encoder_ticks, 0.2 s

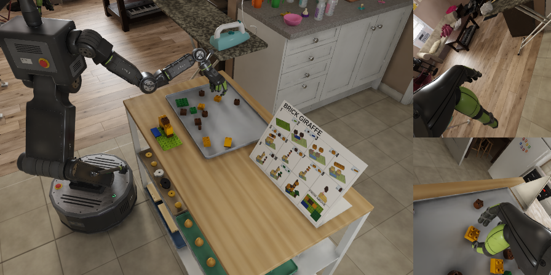R joints 17 37 47 72 -19 -89 50, 274 -750 60, -2 0 -100, -31 -95 0, 43, tips 15 18 125, 23 76 126, 6 76 125, -10 40 66, -21 39 60. L joints 74 59 -42 122 69 -102 50, 444 258 335, 0 0 -100, -100 0 0, 96, tips 15 12 123, 21 -106 124, 4 -106 125, -13 -107 122, -28 -104 102. Torso joints 442. Base. Camera -1135 -978 1070, 71 14 -69, 20 -98 0
2240,2470,2577,2869,1831,1040,2622,43,15,18,125,23,76,126,6,76,125,-10,40,66,-21,39,60,2893,2715,1570,3438,2831,882,2619,96,15,12,123,21,-106,124,4,-106,125,-13,-107,122,-28,-104,102,442,0,0,2048

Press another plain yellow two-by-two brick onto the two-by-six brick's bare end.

2240,2471,2577,2869,1830,1040,2622,43,15,18,125,23,76,126,6,75,125,-10,40,66,-21,39,60,2893,2715,1570,3438,2831,882,2619,96,15,12,123,21,-106,124,4,-106,125,-13,-107,122,-28,-104,102,442,0,0,2048
